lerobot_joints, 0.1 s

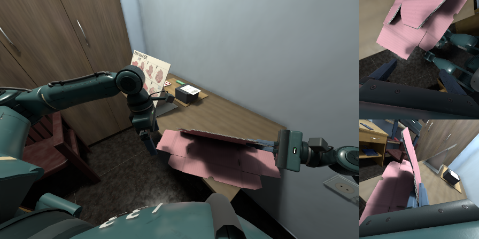R joints 23 62 -31 117 123 -44 -104, 422 -136 113, 24 93 -28, 77 0 64, 3. L joints 83 59 -74 126 99 -92 -1, 352 184 112, -4 -18 -98, -93 -36 10, 110. Torso joints 367. Base. Camera 110 23 438, 73 21 -65, 28 -96 0
{"right_j1.pos": 23.2, "right_j2.pos": 62.3, "right_j3.pos": -30.9, "right_j4.pos": 116.5, "right_j5.pos": 123.3, "right_j6.pos": -44.0, "right_j7.pos": -103.5, "right_grip.pos": 2, "left_j1.pos": 83.1, "left_j2.pos": 59.0, "left_j3.pos": -73.8, "left_j4.pos": 126.0, "left_j5.pos": 99.3, "left_j6.pos": -91.6, "left_j7.pos": -0.6, "left_grip.pos": 100, "t1.pos": 366.7, "forward.pos": 0.0, "left.pos": 0.0, "turn_left.pos": 0.0}

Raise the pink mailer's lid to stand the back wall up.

{"right_j1.pos": 31.9, "right_j2.pos": 59.8, "right_j3.pos": -34.8, "right_j4.pos": 111.6, "right_j5.pos": 123.0, "right_j6.pos": -50.6, "right_j7.pos": -92.3, "right_grip.pos": 0, "left_j1.pos": 83.1, "left_j2.pos": 59.0, "left_j3.pos": -73.9, "left_j4.pos": 126.0, "left_j5.pos": 99.3, "left_j6.pos": -91.6, "left_j7.pos": -0.7, "left_grip.pos": 100, "t1.pos": 366.6, "forward.pos": 0.1, "left.pos": -0.2, "turn_left.pos": 0.0}
